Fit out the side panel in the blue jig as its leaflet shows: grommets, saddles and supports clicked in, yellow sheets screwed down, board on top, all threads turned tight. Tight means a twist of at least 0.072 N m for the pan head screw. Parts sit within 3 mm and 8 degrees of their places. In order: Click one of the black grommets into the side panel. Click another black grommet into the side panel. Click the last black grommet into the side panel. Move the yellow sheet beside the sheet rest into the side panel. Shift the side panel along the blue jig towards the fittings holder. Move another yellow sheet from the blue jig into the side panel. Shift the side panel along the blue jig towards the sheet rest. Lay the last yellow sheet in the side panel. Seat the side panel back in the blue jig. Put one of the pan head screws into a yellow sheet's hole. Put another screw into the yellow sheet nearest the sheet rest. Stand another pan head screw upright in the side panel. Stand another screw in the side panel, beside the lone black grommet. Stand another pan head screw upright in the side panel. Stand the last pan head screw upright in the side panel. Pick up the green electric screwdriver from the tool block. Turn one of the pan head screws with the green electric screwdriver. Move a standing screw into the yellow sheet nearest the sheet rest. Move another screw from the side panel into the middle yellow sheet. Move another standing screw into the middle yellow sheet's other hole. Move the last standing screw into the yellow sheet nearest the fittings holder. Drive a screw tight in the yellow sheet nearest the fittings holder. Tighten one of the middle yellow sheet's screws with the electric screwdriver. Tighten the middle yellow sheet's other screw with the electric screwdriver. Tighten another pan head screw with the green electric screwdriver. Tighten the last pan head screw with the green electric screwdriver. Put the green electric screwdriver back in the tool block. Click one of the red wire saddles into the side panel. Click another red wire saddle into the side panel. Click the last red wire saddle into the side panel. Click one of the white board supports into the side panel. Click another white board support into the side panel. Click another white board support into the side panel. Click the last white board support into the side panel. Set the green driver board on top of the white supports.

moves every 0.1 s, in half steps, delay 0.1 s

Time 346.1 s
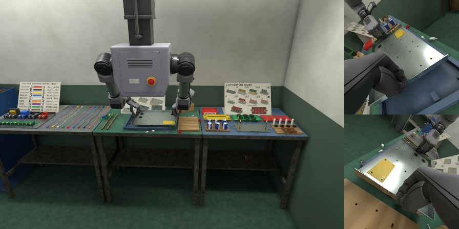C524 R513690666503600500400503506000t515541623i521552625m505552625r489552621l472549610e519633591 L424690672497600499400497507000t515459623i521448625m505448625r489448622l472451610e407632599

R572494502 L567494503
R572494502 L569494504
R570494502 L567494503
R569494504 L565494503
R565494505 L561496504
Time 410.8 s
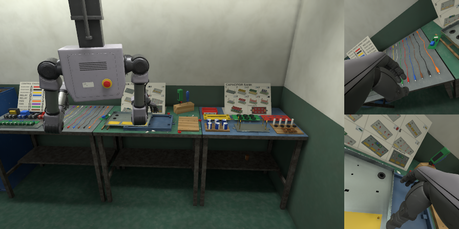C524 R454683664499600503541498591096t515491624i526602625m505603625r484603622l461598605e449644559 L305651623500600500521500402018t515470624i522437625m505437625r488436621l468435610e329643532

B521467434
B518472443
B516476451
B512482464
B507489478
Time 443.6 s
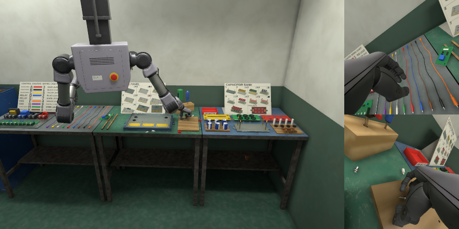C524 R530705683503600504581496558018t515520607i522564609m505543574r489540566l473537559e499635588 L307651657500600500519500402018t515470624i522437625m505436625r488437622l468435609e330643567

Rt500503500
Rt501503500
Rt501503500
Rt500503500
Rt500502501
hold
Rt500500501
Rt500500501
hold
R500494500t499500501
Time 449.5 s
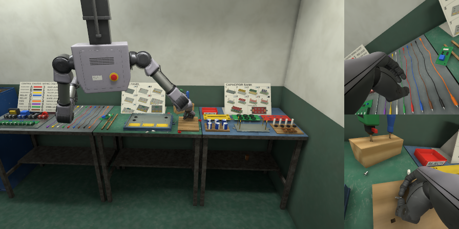C524 R531703682469593518565507576000t516533608i521551609m505544567r489541560l473539554e515624581 L307651658500600500519500402018t515470624i522437625m505436625r488437622l468435609e330643567

R502472501i500497499
R500490500m500500501
hold
hold
R468484473495492488500
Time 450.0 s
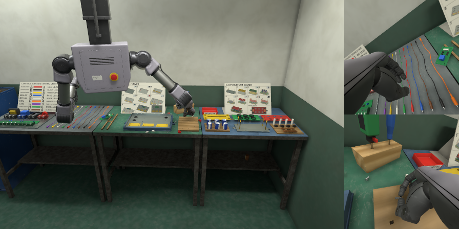C524 R531697682469593518565507576000t516533608i521551610m505544568r489541560l473539554e519620579 L307651658500600500519500402018t515470624i522437625m505436625r488437622l468435609e330643567

R434468445492484475500
R418472433491482471500
R416480433491482471500
R416486435489482470500
R416492433489482472500
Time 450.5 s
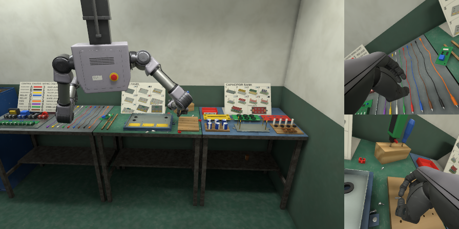C524 R518692670485598510557500582000t516533608i521551610m505544568r489541560l473539554e518619565 L307651657500600500519500402018t515470624i522437625m505436625r488437622l468435609e330643567

R416496433489480472500t501503500i500497498
R416504433489480470500
R420514436489482470500t501504499i500496497m500500499
R425524439491482473500
R450536460494488484500
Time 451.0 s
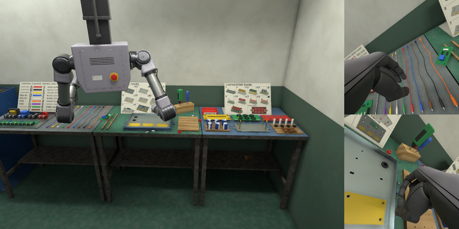C524 R494691650515599500540494592000t516533609i521551610m505544568r488541560l473539554e490632547 L307651658500600500519500402018t515470624i522437625m505436625r488437622l468435609e330643567

R476542481496496493500
R495532497
R498520499
hold
hold
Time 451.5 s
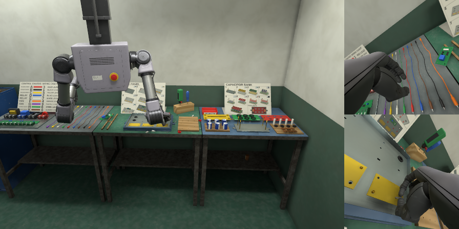C524 R488700644524597497534494594000t516533609i521551609m505544567r489541560l473539554e475635544 L307651658500600500519500402018t515470624i522437625m505436625r488437622l468435609e330643567

R502500501
hold
hold
R502494499499498498500
R505488497498498493500
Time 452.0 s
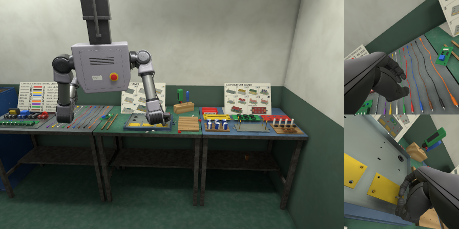C524 R488700644523597497534494594000t516533609i521551609m505544567r488541560l473539554e476635544 L307651658500600500519500402018t515470624i522437625m505436625r488437622l468435609e330643567

R509490496493498486500
R514496495491498479500
R514502495491498479500
R509506496492498483500
R507506498496500491500
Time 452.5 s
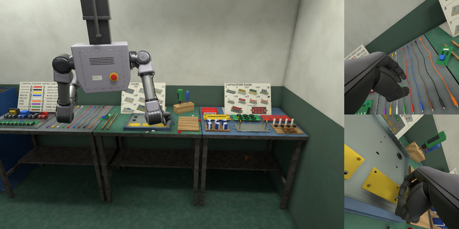C524 R491698643537593492532496595000t516533609i521551609m505544567r488541560l473539554e473636544 L307651658500600500519500402018t515470624i522437625m505436625r488437622l468435609e330643567

R506506500i500497499m500500501
R508504500
R506504500
hold
R500502500501500498500
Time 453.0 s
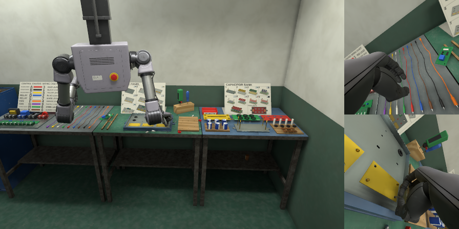C524 R493700642540591491531496595000t516534608i521551610m505544568r488541560l473539554e474636545 L307651658500600500519500402018t515470624i522437625m505436625r488437622l468435609e330643567

R498502499498498483500
R498502499498496468500
R494502500497496464500
R494502500497496464500
R496502501498494462500
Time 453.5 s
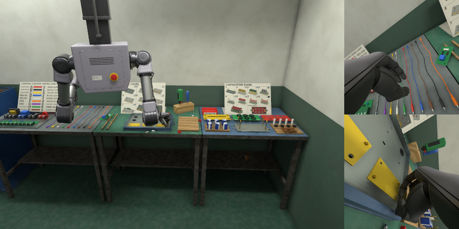C524 R493700642557581490528492596000t516534608i521551610m505544568r489541560l473539554e468638547 L307651657500600500519500402018t515470624i522437625m505436625r488437622l468435609e330643567

R496502501499494465500
R498502501499498479500
R500502500
R500502500t501503499i500496497
R496500499
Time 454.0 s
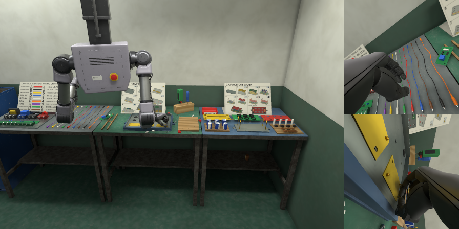C524 R493699642575565491523487597000t516534608i521551610m505544568r489541560l473539554e463639549 L307651657500600500519500402018t515470624i522437625m505436625r488437622l468435609e330643567

R494500498
R494500498
R494502498
R494502498t501502499i500497498
Rt500501500i500499500
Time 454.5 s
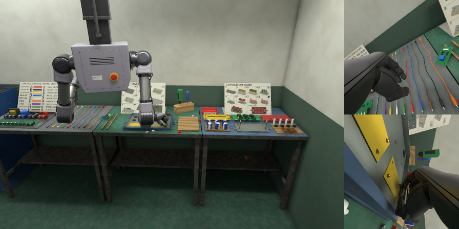C524 R492699642575566491523487596000t516533609i521551610m505544568r489541560l473539554e462639549 L307651658500600500519500402018t515470624i522437625m505436625r488437622l468435609e330643567

Rt499497501i500508502m500500503r500499503l500499502
Rt499494500i501511501m500499504r500499504l500499504
Ri501510500m500499504r500499504
Rt500498500m500500503r500500503l500500503
R500498500m500500502
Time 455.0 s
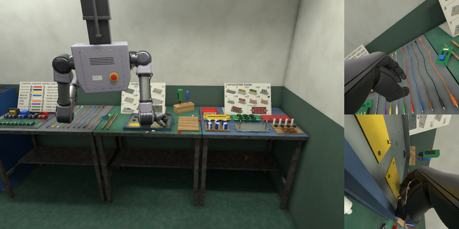C524 R491700642575566491523487596006t515530608i522559609m505543572r489540564l473538558e461639549 L307651658500600500519500402018t515470624i522437625m505436625r488437622l468435609e330643567

R501492498t500502500
R501486498501500502500t500502500m500500501
R502484499503500511500
R504486499505502520500
R509488498507502527500
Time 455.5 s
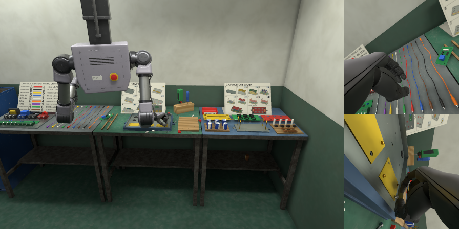C524 R491697642572569492523487596005t515532608i522561609m505543574r489540566l473538559e462639547 L307651658500600500519500402018t515470624i522437625m505436625r488437622l468435609e330643567

R509490496508502531500
R510490494508502531500
R509492496508502531500
R509492498508502531500
R509492496508502531500
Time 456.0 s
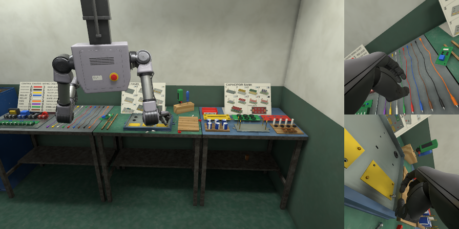C524 R493695641553585496528487595005t515532608i522561609m505544574r489540566l473538559e471635542 L307651657500600500519500402018t515470624i522437625m505436625r488437622l468435609e330643567

R510494494508502531500
R509494496507502529500
R506496500506500518500
hold
R498500499
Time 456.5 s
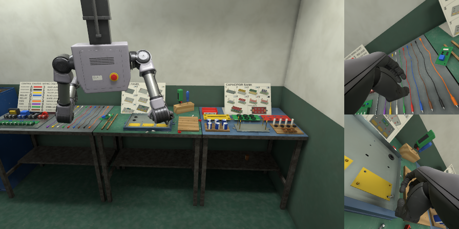C524 R494694640526596503533488594005t515532608i522561609m505544574r489540566l473538559e485629538 L307651658500600500519500402018t515470624i522437625m505436625r488437622l468435609e330643567

hold
R500502500t500498500i500502500
R499506504497490505500
R496510507493478511500
R498512508491474510500
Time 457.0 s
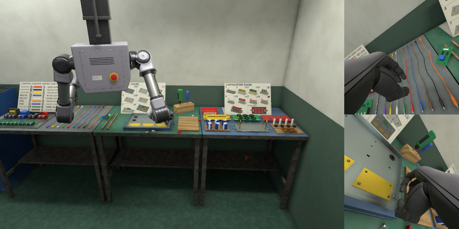C524 R494695641524597503530490595007t515531608i522562609m505544574r489540566l473538559e486629538 L307651657500600500519500402018t515470624i522437625m505436625r488437622l468435609e330643567

R498516506494478509500
R499522504496488507500
R500526500
R498522499500498500500
R498516499
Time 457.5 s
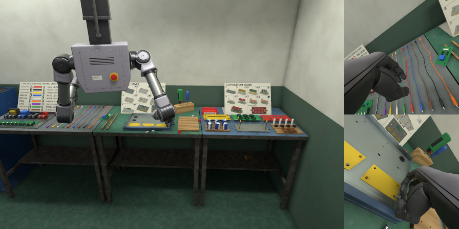C524 R493700642517598501516496599008t515530608i522563609m505544574r489540566l473538559e492628541 L307651658500600500519500402018t515470624i522437625m505436625r488437622l468435609e330643567

R500508500500500500500
hold
Ri500501502
Rt500503500i500500501
Rt500506500i499497501
Rt500502500i500496501
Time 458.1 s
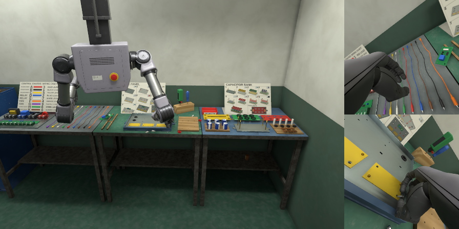C524 R493702642517598501515496599007t515531609i522562609m505544574r489540566l473538559e491629541 L307651658500600500519500402018t515470624i522437625m505436625r488437622l468435609e330643567

Rt500500499
Rt500499500i499496501
Ri499496501
Ri500496501
Ri500496501
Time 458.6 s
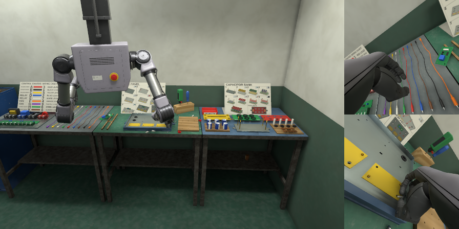C524 R493702642517598501515496599004t515531609i522555609m505544574r489540566l473538559e491629541 L307651658500600500519500402018t515470624i522437625m505436625r488437622l468435609e330643567

Ri499496501
Rt500502499i500501500
Rt501505498i500499499m500500499r500500499l500500499
Rt501507497i500498498m500500497r500500497l500500497
hold
